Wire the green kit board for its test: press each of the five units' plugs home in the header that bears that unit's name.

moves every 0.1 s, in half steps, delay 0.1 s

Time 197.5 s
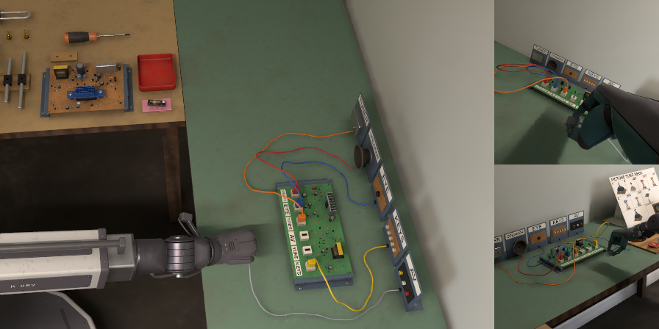C557 R524830409529590531593466513000t516535621i516563622m507532570r492529564l483531557e461791379

R553484527464514489500t502515494i503485496
R557486526464516491500t502516494i503483496l501500500
R558490524464516497500t502517493i503482495
R556492522463514502500
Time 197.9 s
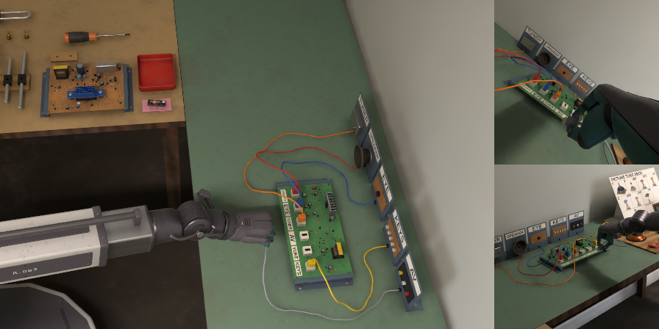C557 R537826415537593501592463513000t516535622i517562622m507532570r492529564l483531557e471786398

R554494523462514504500
R551500521462512506500
R547504520463510510500
R545506519464508512500
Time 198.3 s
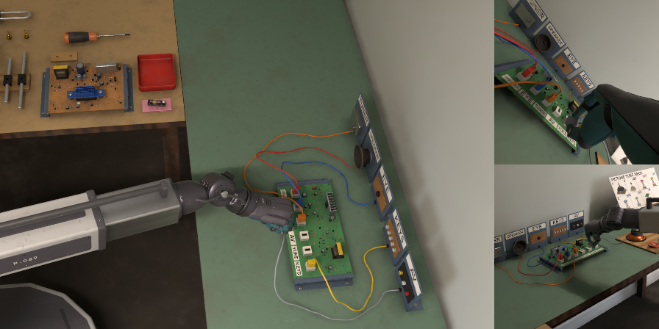C557 R547826418533591476594470514000t516535622i517562622m507532570r492529564l483531556e481784410

R542508518464508514500t502515494i501486496
R538512517462506514500t502509497i500492498m500500499r499500498
R533514514463504516500t502507498i500493499
R530516512465504516500t501507498m500501500r499500499
